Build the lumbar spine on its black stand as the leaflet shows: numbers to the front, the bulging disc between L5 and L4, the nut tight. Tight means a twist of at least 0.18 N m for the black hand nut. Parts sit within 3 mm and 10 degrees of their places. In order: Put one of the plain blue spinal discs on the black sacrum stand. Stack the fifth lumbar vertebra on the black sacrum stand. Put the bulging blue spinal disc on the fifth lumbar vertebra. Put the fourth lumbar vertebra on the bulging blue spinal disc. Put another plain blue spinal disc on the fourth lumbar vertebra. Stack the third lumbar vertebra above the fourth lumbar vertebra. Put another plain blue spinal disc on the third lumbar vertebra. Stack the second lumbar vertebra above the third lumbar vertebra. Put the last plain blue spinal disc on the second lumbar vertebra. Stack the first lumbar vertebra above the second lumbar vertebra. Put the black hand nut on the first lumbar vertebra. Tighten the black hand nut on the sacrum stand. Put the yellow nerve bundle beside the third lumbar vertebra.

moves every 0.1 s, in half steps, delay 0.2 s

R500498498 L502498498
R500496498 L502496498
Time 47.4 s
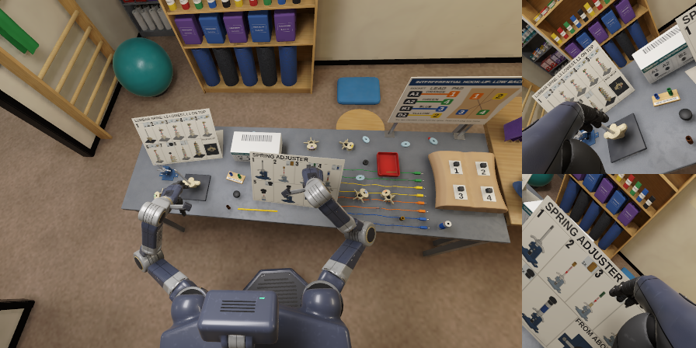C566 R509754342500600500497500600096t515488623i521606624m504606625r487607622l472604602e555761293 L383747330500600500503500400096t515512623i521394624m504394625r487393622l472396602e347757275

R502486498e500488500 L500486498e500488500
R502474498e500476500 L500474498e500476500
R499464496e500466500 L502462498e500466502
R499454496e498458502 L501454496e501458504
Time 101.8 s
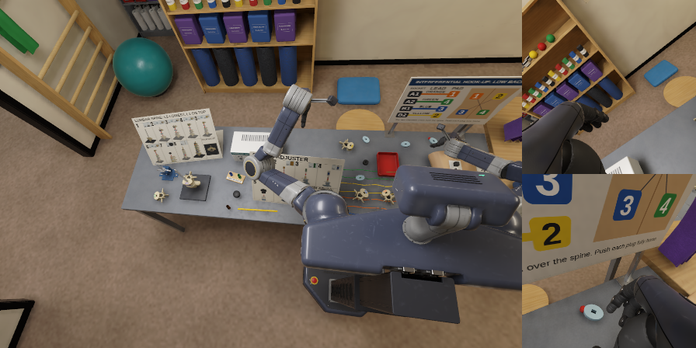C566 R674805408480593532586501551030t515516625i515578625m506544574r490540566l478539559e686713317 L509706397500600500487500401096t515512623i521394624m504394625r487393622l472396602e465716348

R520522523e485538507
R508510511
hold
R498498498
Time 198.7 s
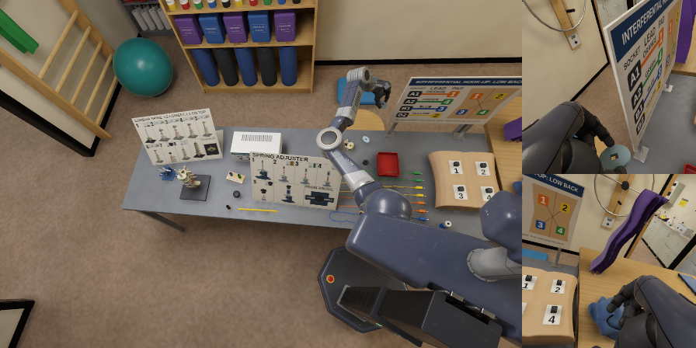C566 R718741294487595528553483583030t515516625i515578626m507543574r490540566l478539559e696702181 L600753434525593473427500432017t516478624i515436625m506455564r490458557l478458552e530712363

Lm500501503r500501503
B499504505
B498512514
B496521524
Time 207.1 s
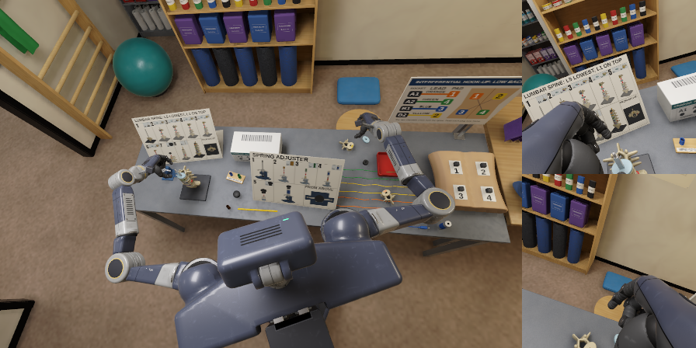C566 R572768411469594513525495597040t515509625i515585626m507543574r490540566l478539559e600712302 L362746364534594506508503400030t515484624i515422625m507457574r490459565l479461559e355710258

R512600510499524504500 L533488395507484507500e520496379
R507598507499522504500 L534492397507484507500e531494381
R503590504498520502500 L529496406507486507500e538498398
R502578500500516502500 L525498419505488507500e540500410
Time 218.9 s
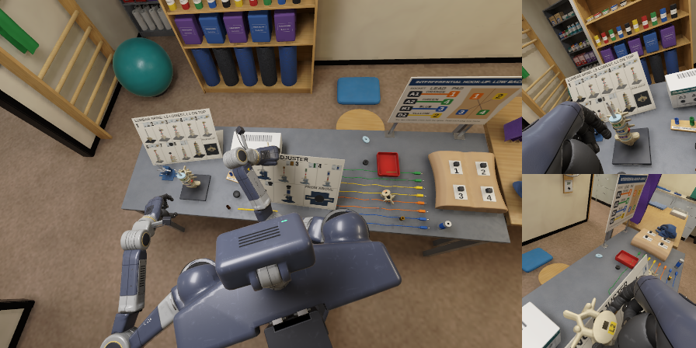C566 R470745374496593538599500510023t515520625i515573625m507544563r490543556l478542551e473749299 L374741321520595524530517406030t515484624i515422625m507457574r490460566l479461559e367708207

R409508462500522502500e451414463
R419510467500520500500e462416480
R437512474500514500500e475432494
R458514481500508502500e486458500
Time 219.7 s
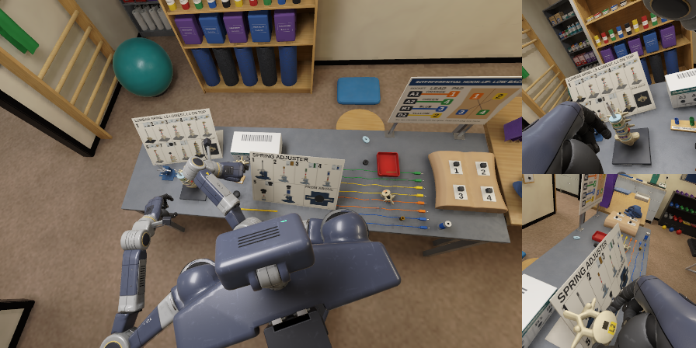C566 R439750363505593537599500487023t515520625i515573625m507544563r490543556l478542551e456721288 L374741322520595524530517406030t515484624i515422625m507457574r490460566l479461559e367708207

hold
hold
R506500501
hold
hold
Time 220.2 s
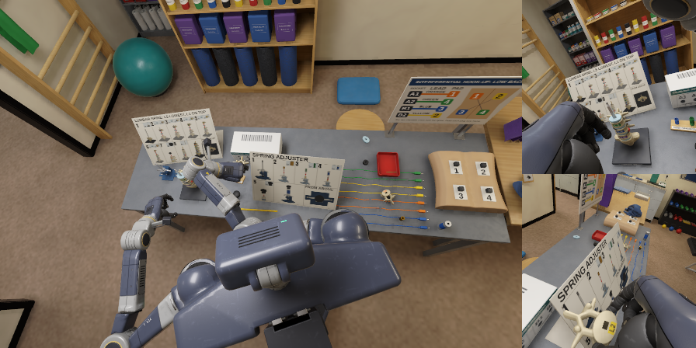C566 R439750363505593537599500487023t515520625i515573625m507544563r490543556l478542551e456721288 L374741321520595524530517406030t515484624i515422625m507457574r490460566l479461559e367708207

hold
R504498497 B500502500
B502507500
B504514500
B506522500
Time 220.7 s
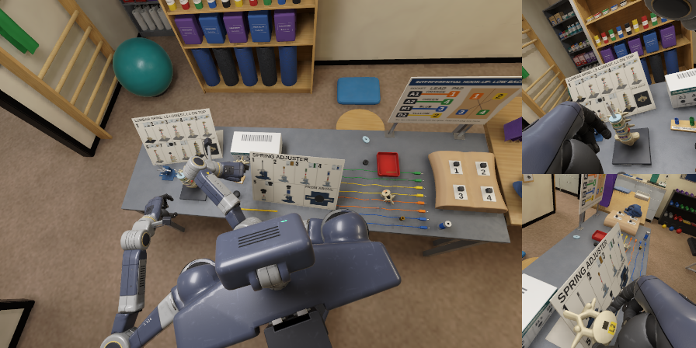C566 R440750363505593537599500487023t515520625i515573625m507544563r490543556l478542551e456721288 L374741321520595524530517406030t515484624i515422625m507457574r490460566l479461559e366708207

L496502499500500500500 B507530500
B509537500
B511543501
B512548501
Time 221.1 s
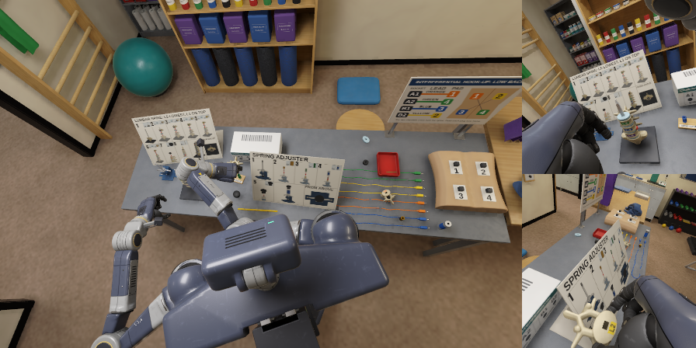C566 R431750363504593537599500487023t515520625i515573625m507544563r490543556l478542551e447721288 L365741321520595524530517406030t515484624i515422625m507457574r490460566l479461559e357708206

B513552500
B513554500
B514556500
B514556500
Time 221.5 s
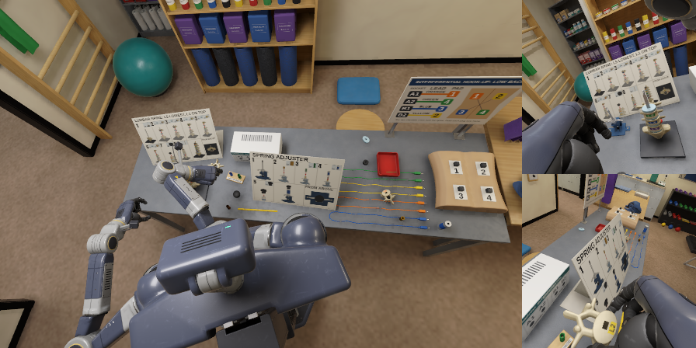C566 R408750361505593537599500487023t515520625i515573625m507544563r490543556l478542551e425721286 L342741319520595524530517406030t515484624i515422625m507457574r490460566l479461559e335708205

B514555501
B513553501
B512551500
B511547500
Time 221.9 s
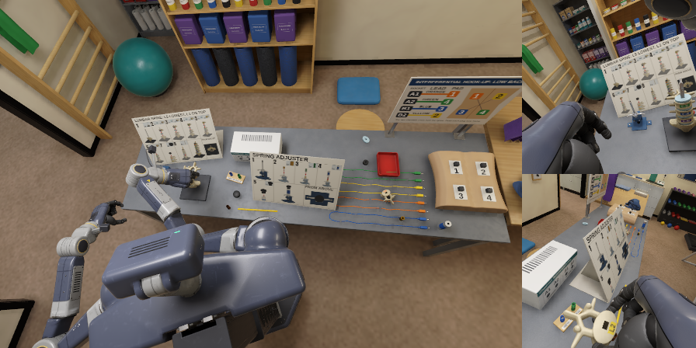C566 R382750360505593537599500487023t515520625i515573625m507544563r490543556l478542551e399721285 L316741318520595524530517406030t515484624i515422625m507457574r490460566l479461559e310708203

B510541500
B509535500
B507528500
B505520500
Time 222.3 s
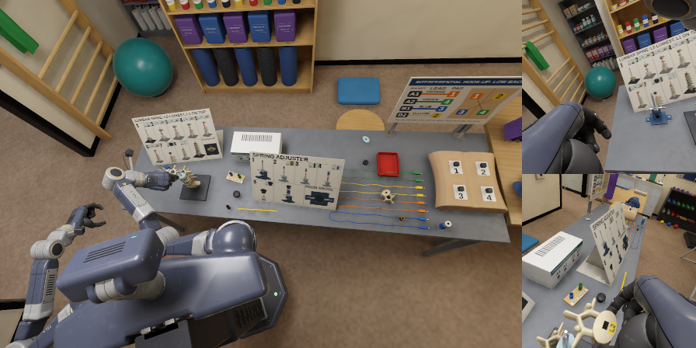C566 R360750358505593537599500487023t515520625i515573625m507544563r490543556l478542551e378721283 L295741316520595524530517406030t515484624i515422625m507457574r490460566l479461559e288708201

B503513500
hold
hold
hold
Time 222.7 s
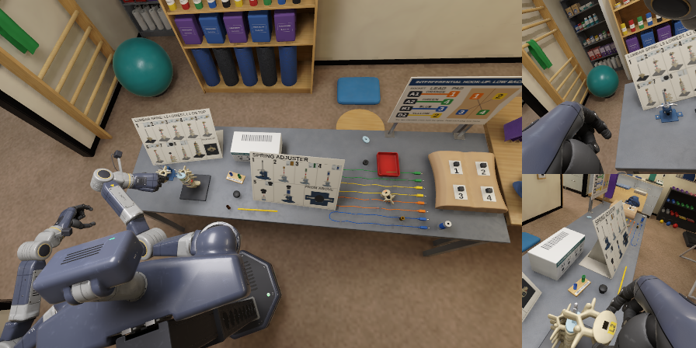C566 R351750358505593537599500487023t515520625i515573625m507544563r490543556l478542551e368722282 L285741315520595524530517406030t515484624i515422625m507457574r490460566l479461559e278708201

hold
hold
hold
hold
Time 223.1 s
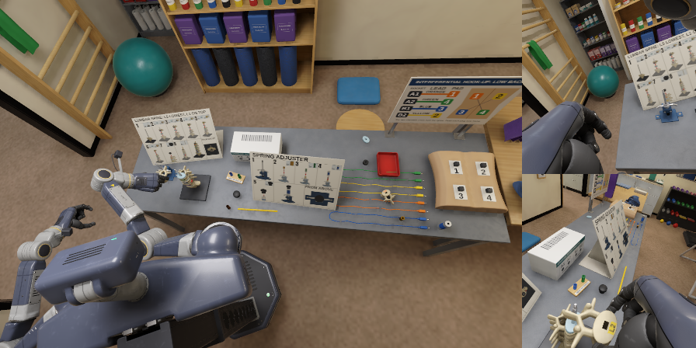C566 R351750358504593537599500487023t515520625i515573625m507544563r490543556l478542551e368721282 L286741315519595524530517406030t515484624i515422625m507457574r490460566l479461559e278708201

hold
hold
R512500508
R517500517e499494508
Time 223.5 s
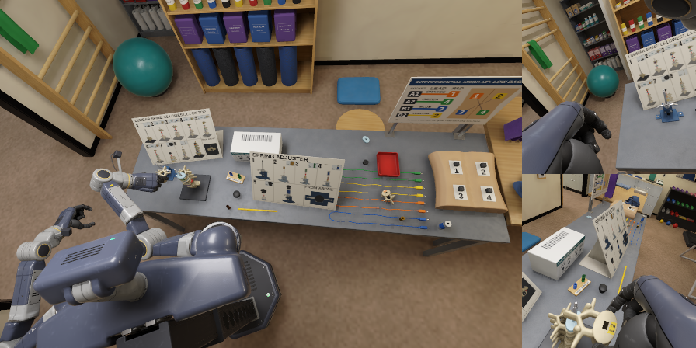C566 R351750357505593537599500487023t515520625i515573625m507544563r490543556l478542551e368721282 L285741315520595524530517406030t515484624i515422625m507457574r490460566l479461559e278708201

R523500529e498488511
R528500536502500500500e501494516
R533502537502502498500e504500522
R532502535
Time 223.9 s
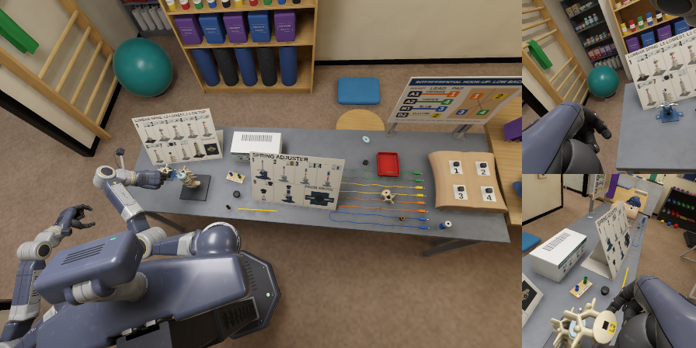C566 R354750361505593537599500488023t515520625i515573625m507544563r490543556l478542551e368720284 L285741315520595524530517406030t515484624i515422625m507457574r490460566l479461559e278708201

R525502528502500500500
R519502519
R512504510
R507506503
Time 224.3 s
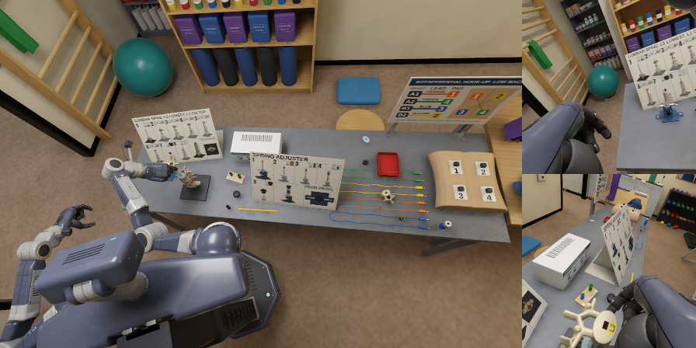C566 R360751369506592538599499487023t515520625i515573625m507544563r490543556l478542551e368721288 L285741315520595524530517406030t515484624i515422625m507457574r490460566l479461559e278708201

R504506499
R504506499
R504506499
R504506497
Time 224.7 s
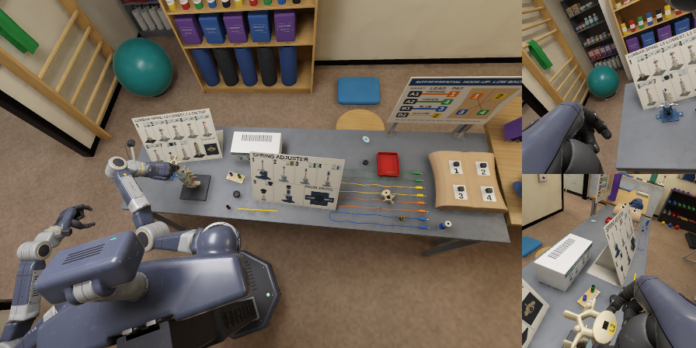C566 R361752371506592538599499487023t515520625i515573625m507544563r490543556l478542551e369722289 L285741315520595524530517406030t515484624i515422625m507457574r490460566l479461559e278708201

R502506498
R502506498
hold
hold
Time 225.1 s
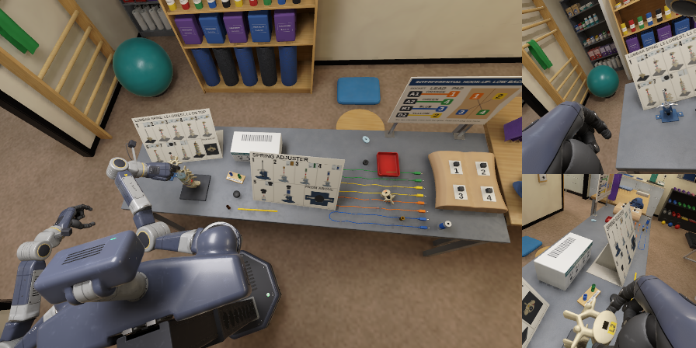C566 R361754371506592538599499487023t515520625i515573625m507544563r490543556l478542551e369723289 L285741315520595524530517406030t515484624i515422625m507457574r490460566l479461559e278708201

hold
R504506497
R504512497
R502516500
R502514500
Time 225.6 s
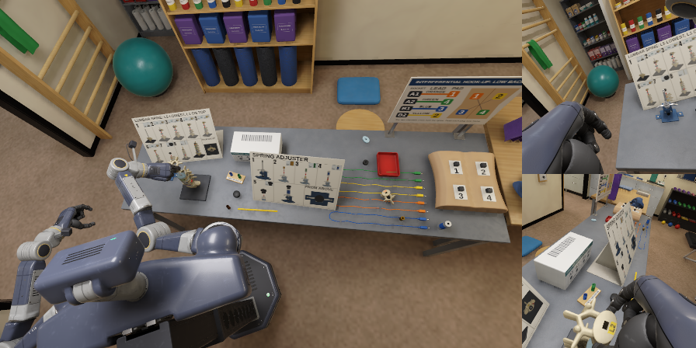C566 R361755371506592538599499487023t515520625i515573625m507544563r490543556l478542551e369723289 L285741315520595524530517406030t515484624i515422625m507457574r490460566l479461559e278708201

R504514497
R504516497
R504526499
R504534499498500500500
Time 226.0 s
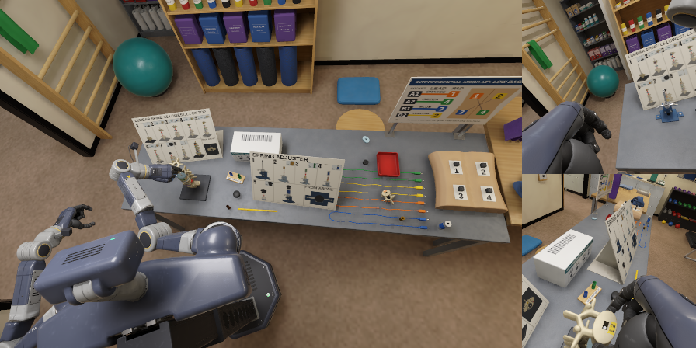C566 R361759371506592538599499487024t515520625i515573625m507544563r490543556l478542551e370725289 L285741315520595524530517406030t515484624i515422625m507457574r490460566l479461559e278708201

R504538497498500502500
R504538497498500502500
R504530497e502504502
R504520499
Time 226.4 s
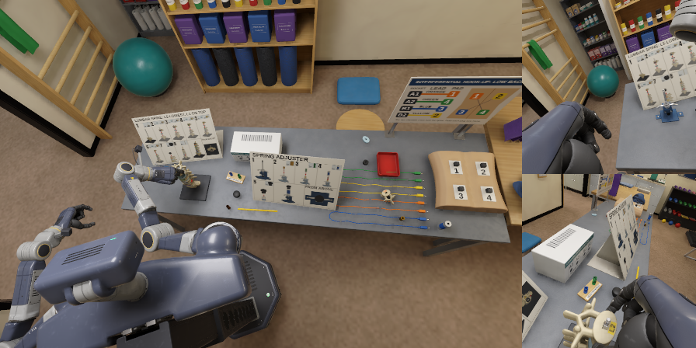C566 R361766371505593538599500487024t515520625i515573625m507544563r490543556l478542551e371728289 L285741315520595524530517406030t515484624i515422625m507457574r490460566l479461559e278708201

R502512498
R504504497500498500500
R504500499
hold
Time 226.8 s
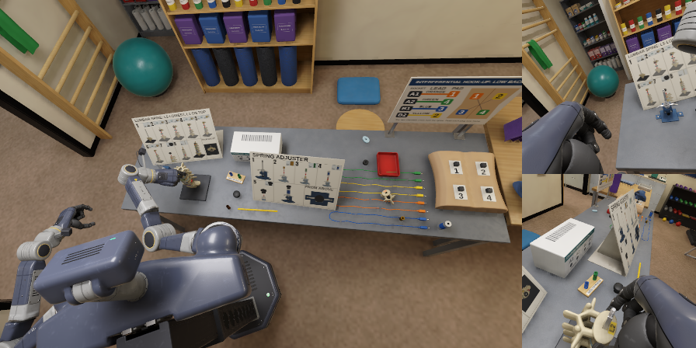C566 R361771371505593537599500487024t515520625i515573625m507544563r490543556l478542551e371729289 L285741315520595524530517406030t515484624i515422625m507457574r490460566l479461559e278708201

hold
Rt500514497i502486497
Rt500505499i501495499
Rt500499500i500501500
Rt500498500i500502500
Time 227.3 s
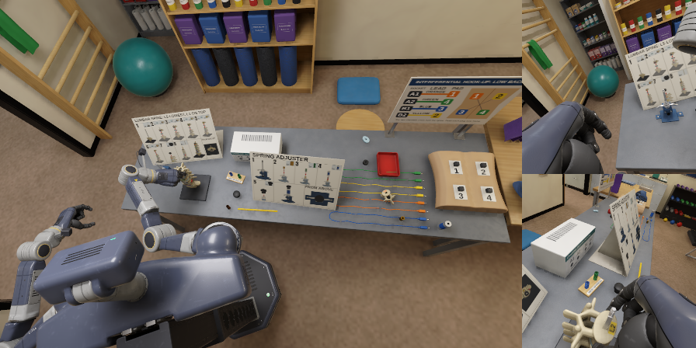C566 R361771371505593537599500488024t515520624i515573625m507544563r490543556l478542551e372730289 L285741315520595524530517406030t515484624i515422625m507457574r490460566l479461559e278708201

Rt500497500i500503500
Rt500496500i500504500
Rt500490500i500510500m500499505r500498504l501498503
Rt500492500i500508500m500500506r500499503l500499503
Rm500500506r500498506l500498505
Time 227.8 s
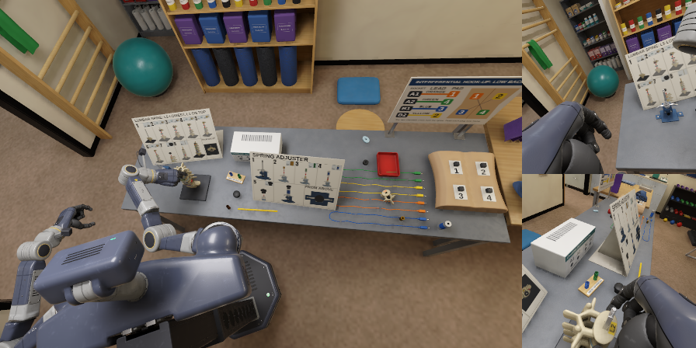C566 R361772371505593537599500488030t515516624i515577625m507544563r490543556l478542551e372730289 L285741315520595524530517406030t515484624i515422625m507457574r490460566l479461559e278708201

Rt500499500m500500506l500499503
hold
Rm500500503r500500502l500500502
R502496498r500500502
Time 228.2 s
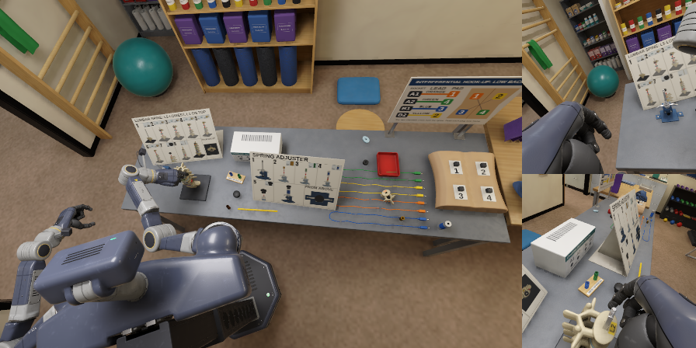C566 R361772371505593537599500488041t515508624i515585625m507544571r490540562l478540556e372730289 L285741315520595524530517406030t515484624i515422625m507457574r490460566l479461559e278708201

R501490496m500500501r500500502
R503482493500498502500r500500502l501500502
R502468489500494502500r500500502
R501454482500490500500
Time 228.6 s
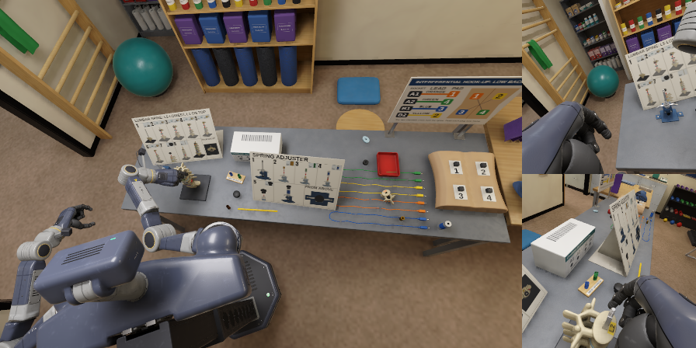C566 R361771371505593537599500488041t515509625i515585625m507544574r490540564l478540558e371729289 L285741315520595524530517406030t515484624i515422625m507457574r490460566l479461559e278708201

R501440471500484500500
R504434465500476500500e493496446
R511440478500470500500e496498452
R518450497500468500500e501504467
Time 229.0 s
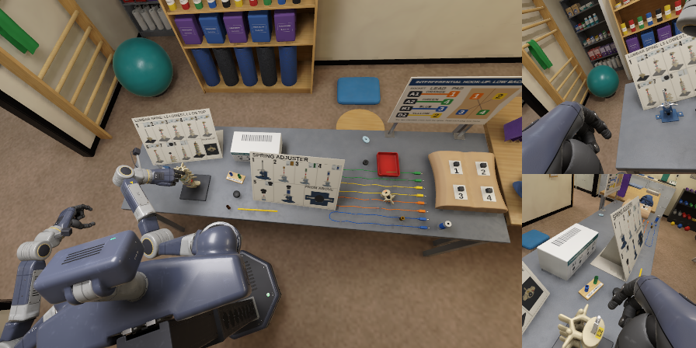C566 R360761367501593537600501496041t515509625i515585625m507544574r490540566l479540559e370729282 L285741315520595524530517406030t515484624i515422625m507457574r490460566l479461559e278708201

R528464522502466498500e504508485
R537478542502466498500e504510499
R542486556500466500500e504510513
R545490563500466500500e502506524
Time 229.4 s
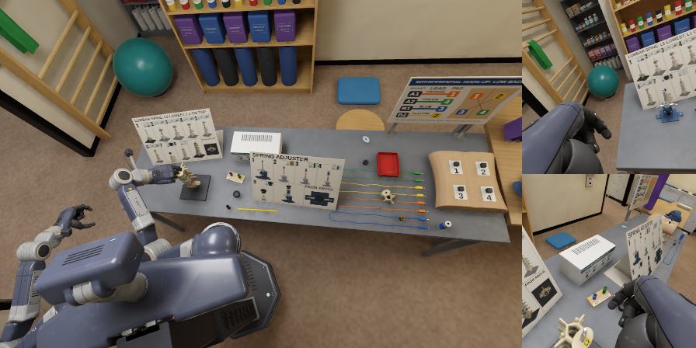C566 R363750366492593536598500521041t515509625i515585625m507544574r490540566l479540559e370730274 L285741315520595524530517406030t515484624i515422625m507457574r490460566l479461559e278708201

R548494571502464500500e501502532
R549498575502464502500
R551500577502466502500
R550500579502466500500
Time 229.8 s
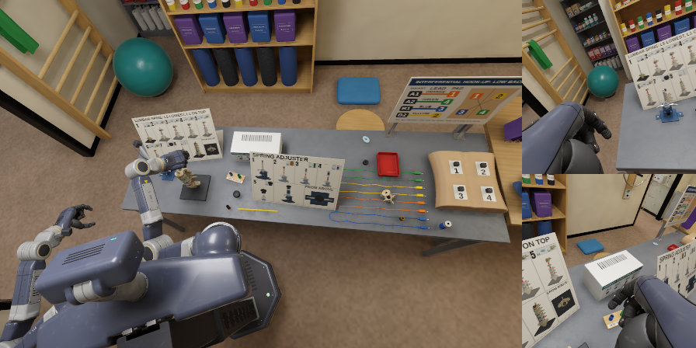C566 R372748381483593533589500546041t515509625i515585625m507544574r490540566l479540559e371731279 L285741315520595524530517406030t515484624i515422625m507457574r490460566l479461559e278708201

R544500572500470500500
R538500559500474500500
R527502542502480502500e506488537
R519502527502486502500e504488526
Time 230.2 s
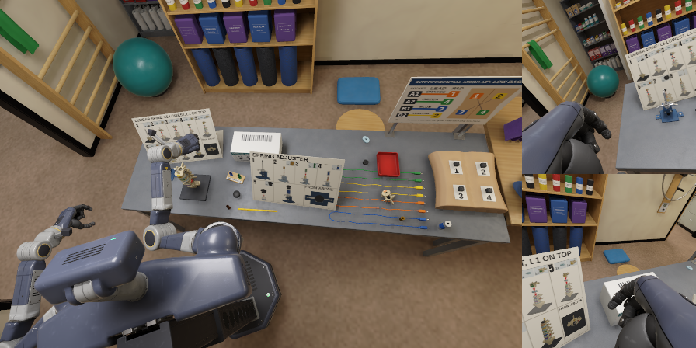C566 R383748397475593528574500567041t515509625i515585625m507544574r490540566l479540559e372729292 L285741315520595524530517406030t515484624i515422625m507457574r490460566l479461559e278708201

R510500512500492500500
hold
hold
hold
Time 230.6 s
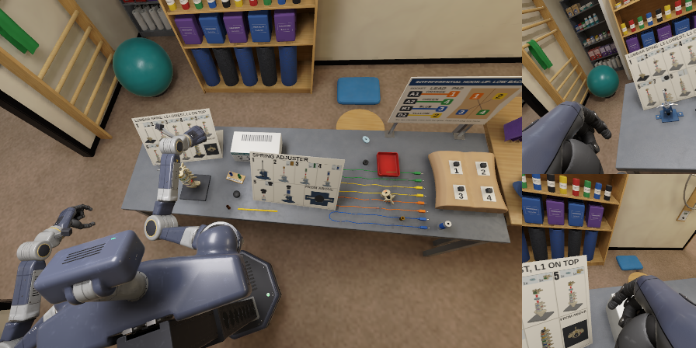C566 R387748404472593525566500575041t515509625i515585625m507544574r490540566l479540559e373727298 L285741315520595524530517406030t515484624i515422625m507457574r490460566l479461559e278708201

hold
B500498499
B501493497
B502486494
B503479491
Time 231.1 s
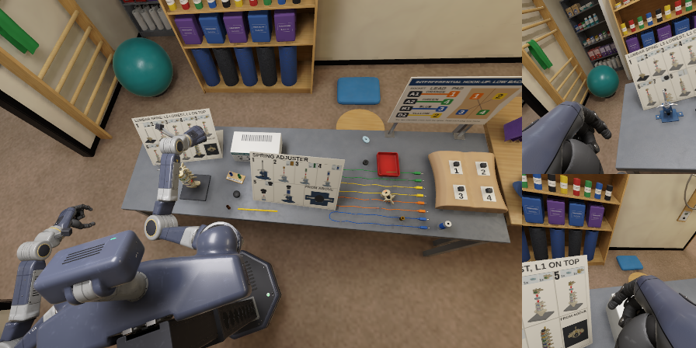C566 R387749404472593525566500575041t515509625i515585625m507544574r490540566l479540559e373727298 L285741316520595524530517406030t515484624i515422625m507457574r490460566l479461559e278708201

B504471488
B504464485
R506500499 B505458482
L504498497 B506453479
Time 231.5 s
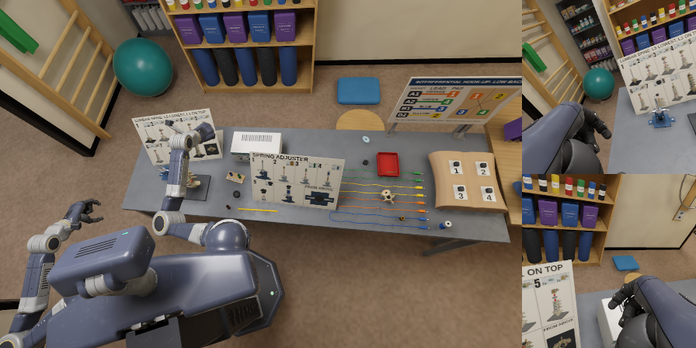C566 R399749408473593526568500573041t515509625i515585625m507544574r490540566l479540559e383727303 L295741322521595523527517405030t515484624i515422625m507457574r490460566l479461559e285708208

B506448477
B506443475
B507439473
B508436472
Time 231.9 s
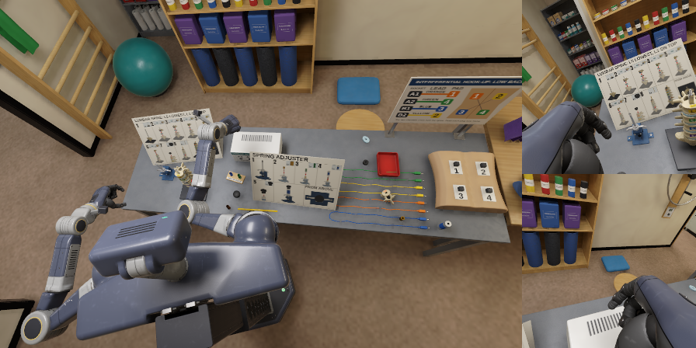C566 R429749416474593527573500569041t515509625i515585625m507544574r490540566l479540559e406727311 L320741337522595522521517404030t515484624i515422625m507457574r490460566l479461559e303708223

B508433471
B507431470
B507431470
B508431470
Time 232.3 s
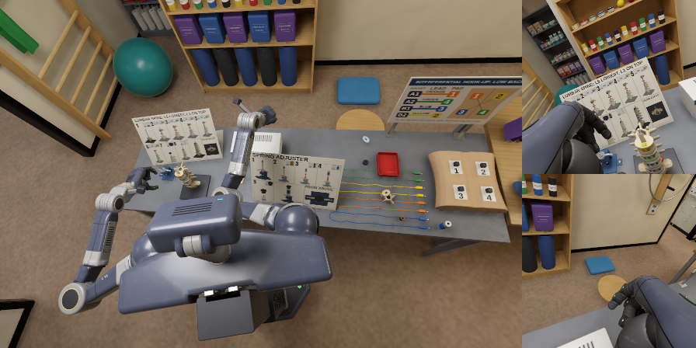C566 R471749424477593529578500562041t515509625i515585625m507544574r490540566l479540559e439727322 L355741355524595520513517402030t515484624i515422625m507457574r490460566l479461559e328708243

B508431470
B507433471
B507436472
B507439473
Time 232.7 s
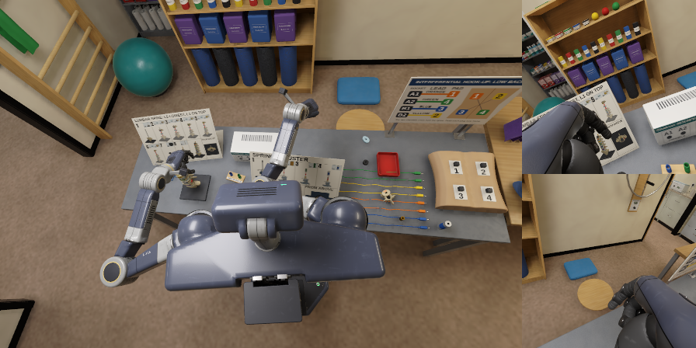C566 R516749428480593531584500554041t515509625i515585625m507544574r490540566l479540559e475727329 L395741370525595518504517402030t515484624i515422625m507457574r490460566l479461559e357708261

B507442475
B506446477
B506452479
B505458481
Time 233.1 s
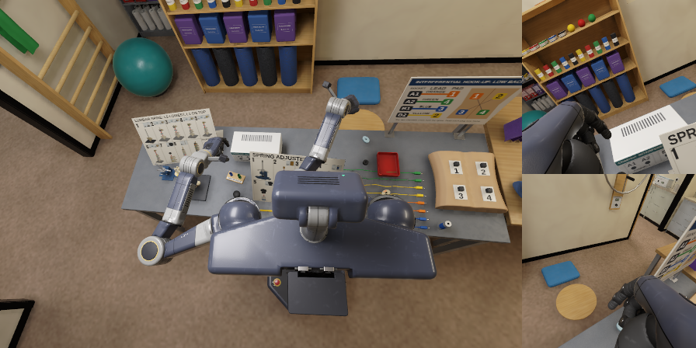C566 R558749428482593533588500547041t515509625i515585625m507544574r490540566l479540559e507727333 L431741381527595515495517402030t515484624i515422625m507457574r490460566l479461559e385708275

B504464484
B504470487
B503477490
B502485494
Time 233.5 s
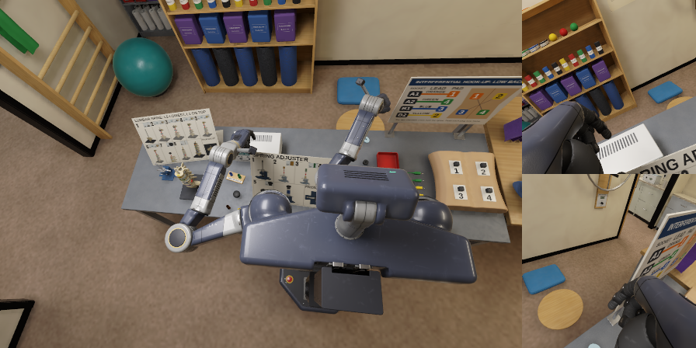C566 R587749426484593534591500542041t515509625i515585625m507544574r490540566l479540559e531727334 L458741386527595514490517402030t515484624i515422625m507457574r490460566l479461559e405708284

B501493497
hold
hold
hold
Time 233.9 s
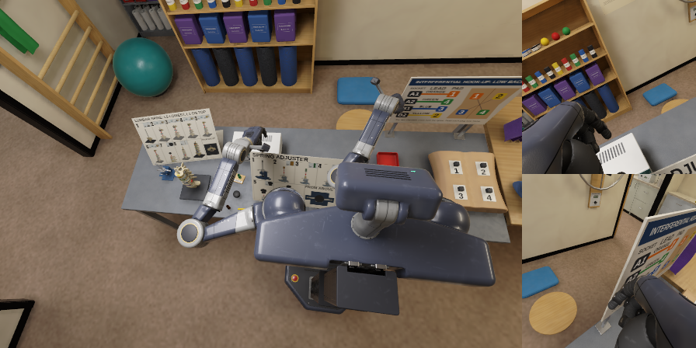C566 R598749425485593534592500540041t515509625i515585625m507544574r490540566l479540559e539727334 L468741388528595513487517402030t515484624i515422625m507457574r490460566l479461559e412708286

hold
hold
R505518495t500503500i500496500
R501542494t500504500i500495500
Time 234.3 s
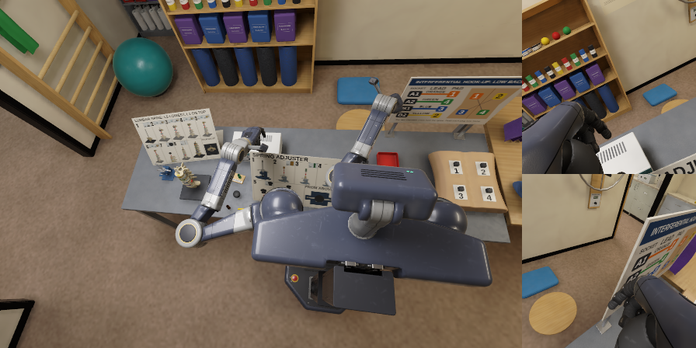C566 R596749425485593534592500540041t515509625i515585625m507544574r490540566l479540559e539727335 L466741388528595513488517402030t515484624i515422625m507457574r490460566l479461559e412708287

R499570494i500495500
R501592496t500504500i500497500e509546478
R503600495i500498500e511546478
R502602498t501500500i500498500e515546479
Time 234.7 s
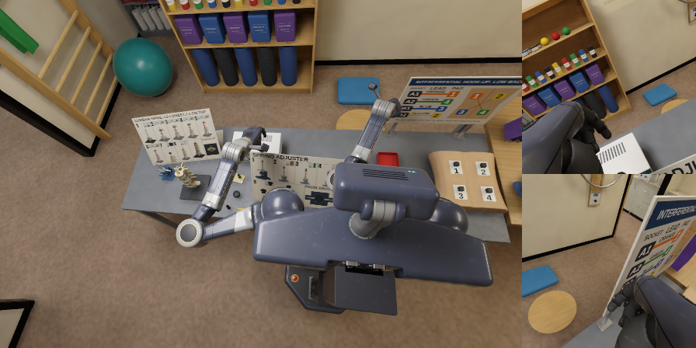C566 R596758425485593534592500540035t515512625i515580625m507544574r490540566l479540559e540732332 L467741388528595513487517402030t515484624i515422625m507457574r490460566l479461559e412708287

R502602498t501505499i501492499m500500499r500500499l500500499e517546479 L502498498
R501602496t500501500i500498500m499500500r499500500l500499500e519542481
R501600496t500501500i500502500
R502598498m500500501r500500501
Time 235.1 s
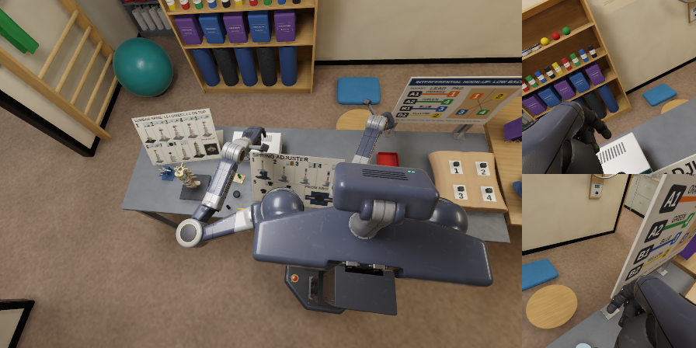C566 R597781425485593534592500540030t515515624i515576625m507544574r490540566l479540559e543743327 L467741388528595513488517402030t515484624i515422625m507457574r490460566l479461559e412708287

R502590498
R502578498
R502558498
R502538498e511506502
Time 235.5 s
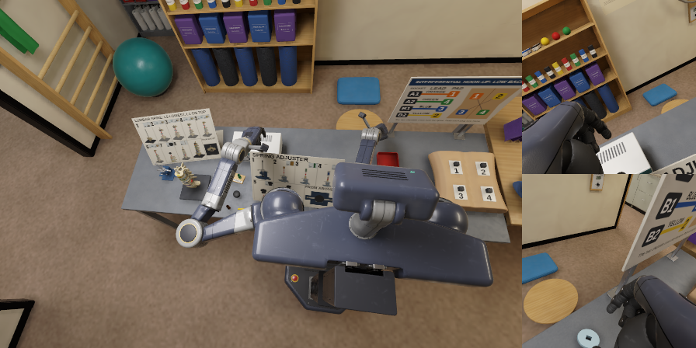C566 R597803425485593534592500540030t515516624i515578625m506544574r490540566l479539559e548751324 L467741388528595513488517402030t515484624i515422625m507457574r490460566l479461559e412708287

R502518498
hold
hold
R500498498
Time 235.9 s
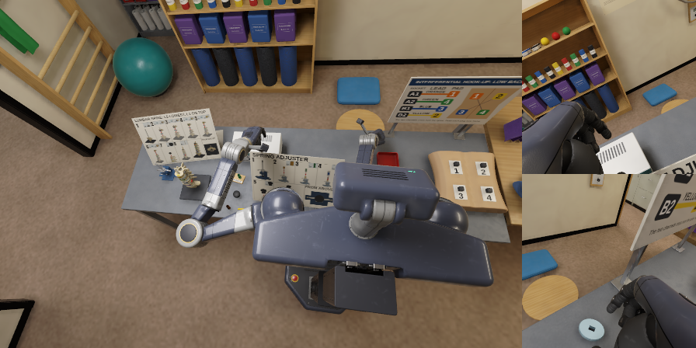C566 R597812424485593534592500540030t515516624i515578625m506544574r490540566l479539559e551753323 L467741388528595513488517402030t515484624i515422625m507457574r490460566l479461559e412708287

R500500500
R503504504
R503510508
R504516513500498502500
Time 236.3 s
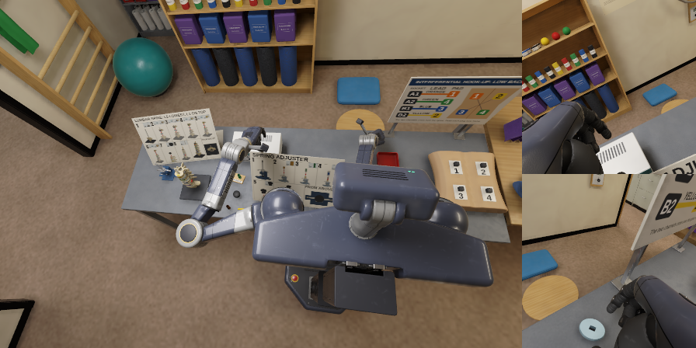C566 R596813425485593534592500540030t515516624i515578625m506544574r490540566l479539559e551753324 L467741388528595513488517402030t515484624i515422625m507457574r490460566l479461559e412708287

R505522515500496502500
R504526513
R503528508502498500500
R503524504
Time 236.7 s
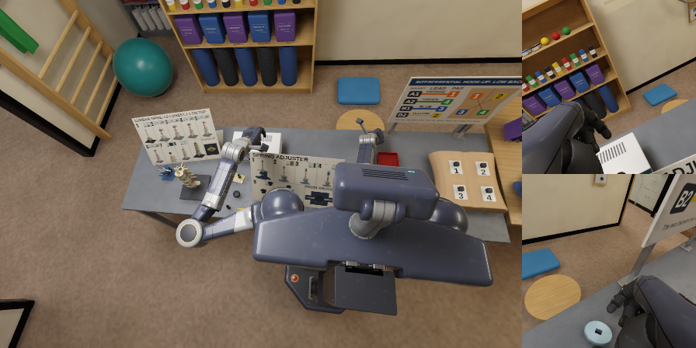C566 R597817428484593534591501542030t515516624i515578625m506544574r490540566l479539559e554753327 L467741388528595513488517402030t515484624i515422625m507457574r490460566l479461559e412708287

R502520500500500500500
R502514498
R502510498
hold
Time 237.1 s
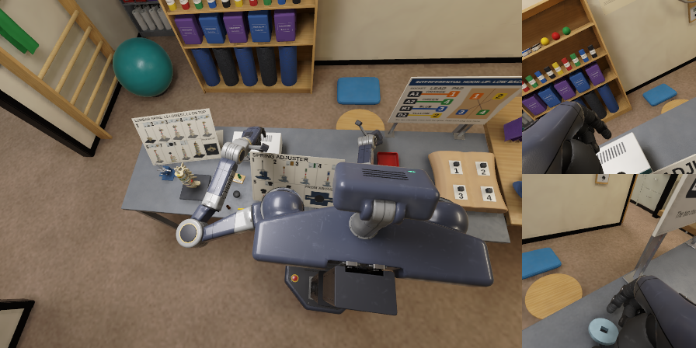C566 R597822429484593534591500542030t515516624i515578625m506544574r490540566l479539559e558754328 L467741388528595513488517402030t515484624i515422625m507457574r490460566l479461559e412708287

R501502496
hold
Rt499500500
Rt499505500i500496500
hold
Ri500495500
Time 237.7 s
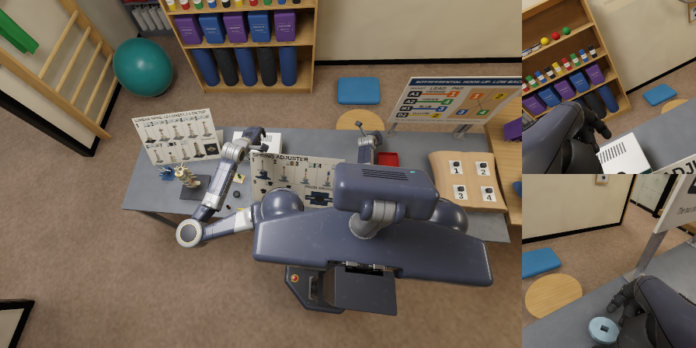C566 R597823429484593534591500542030t516516624i515578625m506544574r490540566l479539559e558755328 L467741388528595513488517402030t515484624i515422625m507457574r490460566l479461559e412708287

Rt499505500i500495500
hold
Rt499505500i500495500
Rt499505500i499495500
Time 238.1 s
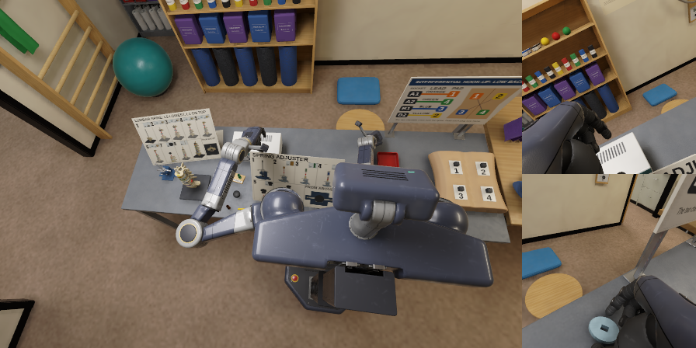C566 R597823429484593534591500542024t516519625i515572625m506544574r490540566l479539559e558755328 L467741388528595513488517402030t515484624i515422625m507457574r490460566l479461559e412708287

Rt499506500i500495500
Rt499506500i500495500
Rt499506500i500494500
Rt499503499i500498499
